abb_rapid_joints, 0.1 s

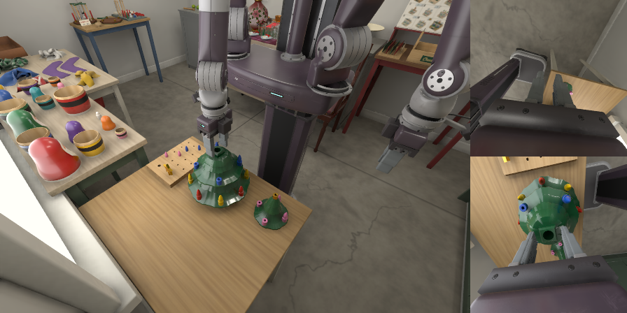R joints -33 17 46 90 0 26 -59, 360 9 991, 0 0 -100, -100 -3 0, 50. L joints 64 9 24 129 0 18 -148, 171 417 1050, 0 -1 -100, 99 11 -1, 22. Torso joints 829. Base. Camera 695 363 1429, -55 -46 -70, -65 76 1
T_ROB_R: MoveAbsJ [-33.2,17.5,46.2,90.1,0.4,25.9,-58.6], vmax, fine, tool0;
T_ROB_R: g_MoveTo 49.8;
T_ROB_L: MoveAbsJ [64.1,8.9,24.3,129.5,0.4,17.9,-148.4], vmax, fine, tool0;
T_ROB_L: g_MoveTo 21.8;
Set_torso [828.7];
Set_base [0.0,0.0,0.0];

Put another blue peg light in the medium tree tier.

T_ROB_R: MoveAbsJ [-31.0,12.4,46.8,94.8,0.4,25.8,-59.3], vmax, fine, tool0;
T_ROB_L: MoveAbsJ [64.1,8.8,24.2,129.6,0.4,17.9,-148.3], vmax, fine, tool0;
Set_base [0.1,0.0,0.0];
